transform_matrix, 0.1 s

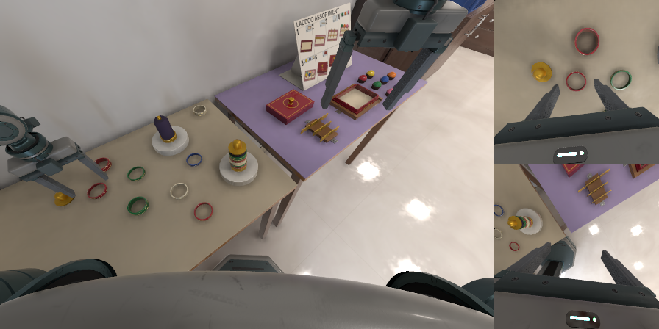R 470 -228 319, 0 0 -100, 0 -100 0, 128. L 382 525 53, 0 0 -100, 65 -76 0, 88. Base. Camera 125 4 570, 56 2 -83, 3 -100 0
right matrix: 1.000 0.000 -0.003 0.470 0.000 -1.000 -0.001 -0.228 -0.003 0.001 -1.000 0.319; gripper: 0.128
left matrix: 0.763 0.646 0.000 0.382 0.646 -0.763 0.000 0.525 0.000 0.000 -1.000 0.053; gripper: 0.088
base: 0.000 0.000 0.000

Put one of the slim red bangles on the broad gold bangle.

right matrix: 1.000 0.000 -0.001 0.470 0.000 -1.000 0.000 -0.227 -0.001 0.000 -1.000 0.319
left matrix: 0.763 0.646 0.000 0.382 0.646 -0.763 0.001 0.525 0.001 -0.001 -1.000 0.044
